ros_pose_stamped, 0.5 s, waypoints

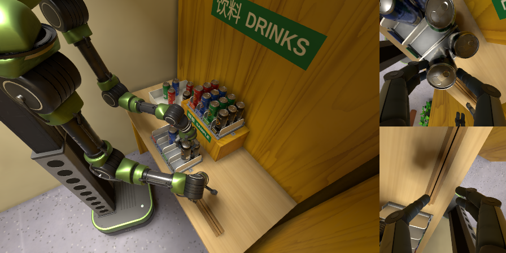R 474 -380 130, 0 0 -100, -71 -70 1, 49, tips 0 -33 145, 12 32 146, -12 33 146. L 486 -146 183, -1 0 -100, 87 -50 -1, 49, tips 0 32 144, 12 -34 146, -12 -33 146. Base. Camera 293 -662 1010, 23 60 -77, 96 -29 6
right_pose: {position: {x: 0.4742, y: -0.3798, z: 0.1301}, orientation: {x: 0.923, y: -0.384, z: -0.001, w: 0.003}}
right_gripper: {position: 0.0489}
right_thumb: {thumb_x: 0.0000, thumb_y: -0.0334, thumb_z: 0.1451}
right_index: {index_x: 0.0115, index_y: 0.0325, index_z: 0.1462}
right_middle: {middle_x: -0.0115, middle_y: 0.0326, middle_z: 0.1462}
left_pose: {position: {x: 0.4856, y: -0.1456, z: 0.1831}, orientation: {x: -0.866, y: -0.501, z: 0.005, w: 0.004}}
left_gripper: {position: 0.0486}
left_thumb: {thumb_x: 0.0000, thumb_y: 0.0325, thumb_z: 0.1445}
left_index: {index_x: 0.0115, index_y: -0.0336, index_z: 0.1463}
left_middle: {middle_x: -0.0115, middle_y: -0.0329, middle_z: 0.1464}
base: {forward: 0.0000, left: 0.0000, turn_left: 0.000}

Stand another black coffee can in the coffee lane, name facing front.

right_pose: {position: {x: 0.4742, y: -0.3800, z: 0.1301}, orientation: {x: 0.923, y: -0.384, z: -0.001, w: 0.003}}
right_gripper: {position: 0.0494}
right_thumb: {thumb_x: 0.0000, thumb_y: -0.0337, thumb_z: 0.1452}
right_index: {index_x: 0.0115, index_y: 0.0327, index_z: 0.1461}
right_middle: {middle_x: -0.0115, middle_y: 0.0329, middle_z: 0.1461}
left_pose: {position: {x: 0.4858, y: -0.1450, z: 0.1692}, orientation: {x: -0.866, y: -0.501, z: 0.004, w: 0.002}}
left_gripper: {position: 0.0340}
left_thumb: {thumb_x: 0.0000, thumb_y: 0.0130, thumb_z: 0.1387}
left_index: {index_x: 0.0115, index_y: -0.0157, index_z: 0.1423}
left_middle: {middle_x: -0.0115, middle_y: -0.0160, middle_z: 0.1424}
base: {forward: 0.0000, left: 0.0001, turn_left: 0.000}
